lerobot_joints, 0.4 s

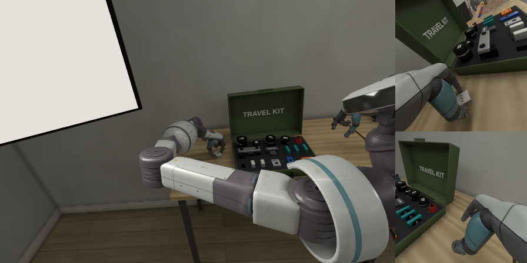R joints 77 82 -45 119 87 -48 35, 656 -330 926, -5 44 -90, 99 13 1, 40, tips 22 16 153, 21 99 155, 9 54 93. L joints 122 57 -101 83 120 -52 -52, 810 313 828, 0 -1 -100, -40 91 -1, 28, tips 22 -24 153, 22 -90 155, 9 -54 92. Torso joints 347. Base. Camera -223 477 1601, 86 -6 -51, -15 -98 -14
{"right_j1.pos": 76.5, "right_j2.pos": 81.9, "right_j3.pos": -44.5, "right_j4.pos": 119.1, "right_j5.pos": 86.8, "right_j6.pos": -47.6, "right_j7.pos": 35.3, "right_grip.pos": 33, "right_thumb_x.pos": 21.7, "right_thumb_y.pos": 16.3, "right_thumb_z.pos": 153.3, "right_index_x.pos": 21.0, "right_index_y.pos": 99.2, "right_index_z.pos": 155.0, "right_middle_x.pos": 8.7, "right_middle_y.pos": 53.9, "right_middle_z.pos": 93.1, "left_j1.pos": 122.1, "left_j2.pos": 56.6, "left_j3.pos": -101.1, "left_j4.pos": 83.4, "left_j5.pos": 120.4, "left_j6.pos": -51.5, "left_j7.pos": -52.5, "left_grip.pos": 24, "left_thumb_x.pos": 21.8, "left_thumb_y.pos": -24.0, "left_thumb_z.pos": 153.1, "left_index_x.pos": 21.9, "left_index_y.pos": -90.4, "left_index_z.pos": 154.8, "left_middle_x.pos": 8.9, "left_middle_y.pos": -54.4, "left_middle_z.pos": 92.4, "t1.pos": 347.1, "forward.pos": 0.0, "left.pos": 0.0, "turn_left.pos": 0.0}

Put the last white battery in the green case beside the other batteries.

{"right_j1.pos": 76.5, "right_j2.pos": 81.9, "right_j3.pos": -44.5, "right_j4.pos": 119.1, "right_j5.pos": 86.8, "right_j6.pos": -47.6, "right_j7.pos": 35.3, "right_grip.pos": 33, "right_thumb_x.pos": 21.7, "right_thumb_y.pos": 16.1, "right_thumb_z.pos": 153.3, "right_index_x.pos": 21.5, "right_index_y.pos": 99.8, "right_index_z.pos": 155.0, "right_middle_x.pos": 8.7, "right_middle_y.pos": 54.0, "right_middle_z.pos": 92.4, "left_j1.pos": 121.6, "left_j2.pos": 56.5, "left_j3.pos": -101.0, "left_j4.pos": 83.3, "left_j5.pos": 120.3, "left_j6.pos": -51.2, "left_j7.pos": -52.7, "left_grip.pos": 16, "left_thumb_x.pos": 21.1, "left_thumb_y.pos": -30.1, "left_thumb_z.pos": 153.1, "left_index_x.pos": 23.0, "left_index_y.pos": -82.8, "left_index_z.pos": 154.9, "left_middle_x.pos": 8.9, "left_middle_y.pos": -54.4, "left_middle_z.pos": 92.5, "t1.pos": 347.1, "forward.pos": -0.1, "left.pos": -0.1, "turn_left.pos": 0.0}
